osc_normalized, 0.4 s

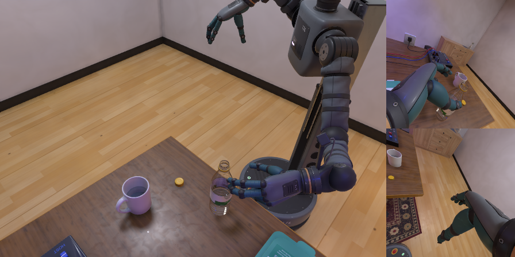R 378 30 353, 1 0 -100, 100 0 1, 96, tips 15 -12 123, 21 106 124, 4 106 125, -13 107 122, -28 104 102. L 380 518 214, 67 -62 -40, -71 -69 -12, 78, tips 15 -1 124, 23 -93 125, 6 -95 126, -10 -40 66, -21 -39 60. Camera 522 954 769, -2 -74 -67, -100 3 0

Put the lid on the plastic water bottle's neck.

[0.000, 0.000, 0.000, 0.000, 0.000, 0.000, -1.00, 0.000, 0.000, 0.000, 0.000, 0.000, 0.000, 0.000, 0.000, 0.000, 0.000, 0.000, 0.000, 0.000, 0.000, 0.000, 0.182, -0.140, 0.356, 0.325, 0.257, -0.095, -0.18, 0.006, -0.110, 0.001, 0.001, 0.053, 0.000, 0.000, 0.040, -0.006, 0.000, 0.000, -0.011, -0.005, 0.003, -0.014]
